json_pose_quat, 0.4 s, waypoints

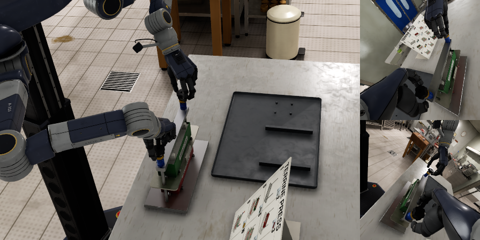R 447 -96 242, 0 0 -100, -23 97 0, 44, tips 16 17 124, 24 76 125, 6 76 125, -10 40 66, -21 39 59. L 376 161 241, -1 0 -100, -91 41 1, 44, tips 15 -17 124, 24 -76 125, 6 -76 126, -10 -40 66, -21 -39 59. Base. Camera 1066 -862 1151, -44 63 -64, 86 50 -10
{"right": {"position": [0.447, -0.096, 0.242], "rotation": [0.001, 0.118, -0.993, -0.002], "gripper": 0.044, "thumb": [0.016, 0.017, 0.124], "index": [0.024, 0.076, 0.125], "middle": [0.006, 0.076, 0.125], "ring": [-0.010, 0.040, 0.066], "little": [-0.021, 0.039, 0.059]}, "left": {"position": [0.376, 0.161, 0.241], "rotation": [0.004, 0.543, -0.840, -0.001], "gripper": 0.044, "thumb": [0.015, -0.017, 0.124], "index": [0.024, -0.076, 0.125], "middle": [0.006, -0.076, 0.126], "ring": [-0.010, -0.040, 0.066], "little": [-0.021, -0.039, 0.059]}, "base": [0.000, 0.000, 0.000]}

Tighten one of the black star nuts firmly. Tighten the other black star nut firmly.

{"right": {"rotation": [-0.001, 0.503, -0.864, 0.001], "thumb": [0.016, 0.016, 0.124], "index": [0.024, 0.077, 0.126], "ring": [-0.010, 0.041, 0.065]}, "left": {"position": [0.378, 0.161, 0.241], "rotation": [0.001, 0.818, -0.575, -0.002], "index": [0.024, -0.075, 0.125]}}
